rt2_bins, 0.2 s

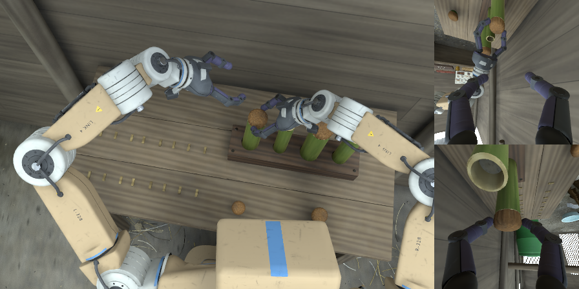R 489 54 1006, 15 60 -79, -97 25 0, 49, tips 0 -32 145, 0 34 146. L 481 131 1197, 37 -64 -67, 87 50 0, 67, tips 0 42 146, 0 -41 146. Base. Camera -6 85 2091, 35 6 -94, 17 -99 0

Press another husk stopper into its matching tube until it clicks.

0 111 109 135 128 128 131 128 128 122 128 128 132 128 127 128 128 128 128 128 120 128 128 128 128 128 128 128 128 128
